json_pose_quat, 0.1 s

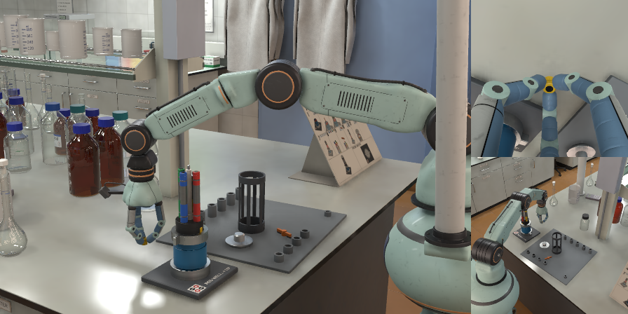R 619 279 857, 0 0 -100, 2 -100 0, 10, tips 0 -13 146, 11 6 146, -11 6 146. Base. Camera -303 1311 1446, 52 -81 -27, -84 -54 1
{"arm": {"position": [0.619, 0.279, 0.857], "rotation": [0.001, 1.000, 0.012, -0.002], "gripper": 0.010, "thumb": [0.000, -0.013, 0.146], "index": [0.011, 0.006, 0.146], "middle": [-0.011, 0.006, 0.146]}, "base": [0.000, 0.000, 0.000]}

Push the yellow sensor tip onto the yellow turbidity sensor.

{"arm": {"position": [0.616, 0.280, 0.902], "rotation": [0.001, 1.000, 0.006, -0.002], "gripper": 0.000, "thumb": [0.000, -0.001, 0.139], "index": [-0.005, -0.003, 0.136], "middle": [0.005, -0.003, 0.136]}}
